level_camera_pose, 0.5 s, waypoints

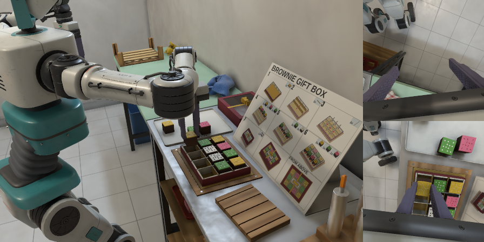R -12 532 921, 0 100 0, 95 0 31, 33. L -494 383 1351, 0 100 0, -72 0 69, 128. Base. Camera 620, -4 47 88, 100 8 0
R497633480500600500595500531033 L377596588500600500428500569128 B500500500

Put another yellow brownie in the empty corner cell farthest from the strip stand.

R497638480500600500595500532033
